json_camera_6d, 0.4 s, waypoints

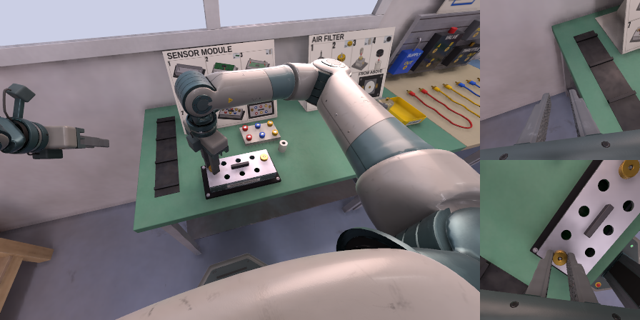R -89 22 556, 0 59 80, 68 59 -44, 25. L -434 -50 527, -3 -2 100, 100 -5 3, 34. Camera 1374, 0 -60 -80
{"right": {"position": [-0.089, 0.022, 0.556], "rotation": [0.737, -0.542, 0.403, 0.676, 0.594, -0.437], "gripper": 0.025}, "left": {"position": [-0.434, -0.050, 0.527], "rotation": [-0.045, -0.999, -0.020, 0.999, -0.045, 0.028], "gripper": 0.034}}

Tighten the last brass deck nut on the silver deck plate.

{"right": {"position": [-0.089, 0.022, 0.556], "rotation": [0.737, -0.543, 0.403, 0.676, 0.592, -0.438], "gripper": 0.040}, "left": {"position": [-0.434, -0.050, 0.527], "rotation": [-0.045, -0.999, -0.020, 0.999, -0.045, 0.027], "gripper": 0.034}}
